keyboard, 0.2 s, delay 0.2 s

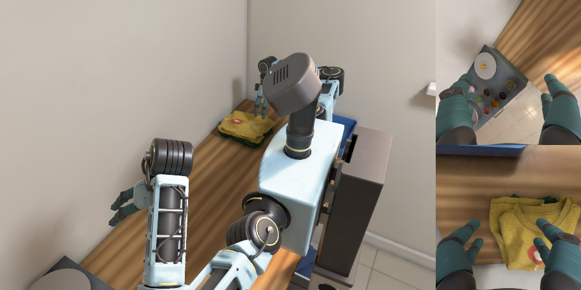R 182 877 1322, -3 100 -5, -51 -6 -86, 89, tips 18 -53 131, 19 53 131, -19 52 131, -19 -53 131. L -184 586 477, -39 91 16, 92 37 16, 112, tips 19 66 131, 19 -66 131, -19 -66 131, -19 67 131. Base. Camera 987, -3 63 77, 100 4 0

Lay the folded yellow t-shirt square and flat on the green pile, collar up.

R> d1 f1 w1
